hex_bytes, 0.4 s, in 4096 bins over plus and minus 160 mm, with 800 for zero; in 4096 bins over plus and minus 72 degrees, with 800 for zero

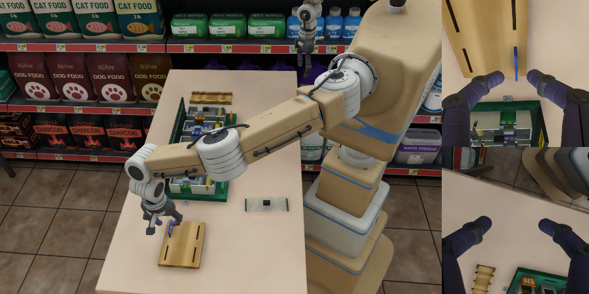R 264 874 1227, 0 100 0, 15 0 -99, 54, tips 0 -36 146, 0 35 146. L -219 957 612, 2 99 17, -99 0 11, 25, tips 0 21 146, 0 -21 147. Base. Camera 1051, -4 72 69, 100 6 0

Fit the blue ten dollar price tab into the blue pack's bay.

8008008008008008009228008008008008008007E9802805800800800CBB800800800800800800800800800
